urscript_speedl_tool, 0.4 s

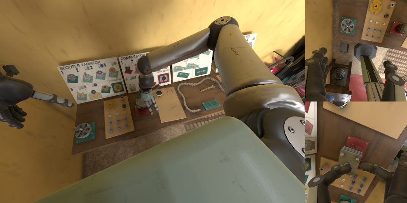R -48 587 384, -7 99 12, 61 14 -78, 19, tips 0 -19 129, 23 101 131, 0 17 131, -23 103 129. L -370 316 164, 0 100 0, 92 0 39, 126, tips 0 76 145, 23 -74 147, 0 -74 147, -23 -74 147. Base. Head -23 57. Camera 737, 0 84 54, 100 0 0

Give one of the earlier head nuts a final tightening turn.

speedl(in_tool([0.007, 0.009, 0.050, 0.00, -0.01, -0.07]), a=5) # right
rq_move(233) # right
set_thumb([0.000, 0.012, 0.000]) # right
set_index([0.000, 0.000, 0.000]) # right
set_middle([0.000, -0.013, 0.000]) # right
set_ring([0.000, 0.000, 0.000]) # right
speedl(in_tool([0.000, 0.000, 0.000, 0.00, 0.00, 0.00]), a=5) # left
rq_move(0) # left
set_thumb([0.000, 0.000, 0.000]) # left
set_index([0.000, 0.000, 0.000]) # left
set_middle([0.000, 0.000, 0.000]) # left
set_ring([0.000, 0.000, 0.000]) # left
set_base([0.000, 0.000, 0.000])
set_head([0.00, 0.00])
